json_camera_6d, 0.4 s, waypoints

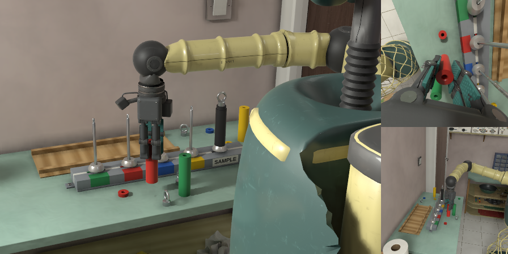R -96 55 1405, -2 92 38, 12 -38 92, 27. Base. Camera 709, 2 -92 -38
{"arm": {"position": [-0.096, 0.055, 1.405], "rotation": [-0.992, -0.066, 0.103, 0.120, -0.379, 0.918], "gripper": 0.027}, "base": [0.000, 0.000, 0.000]}

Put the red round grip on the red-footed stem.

{"arm": {"position": [-0.106, -0.050, 1.379], "rotation": [-0.992, -0.063, 0.105, 0.121, -0.379, 0.918], "gripper": 0.000}, "base": [0.000, 0.000, 0.000]}
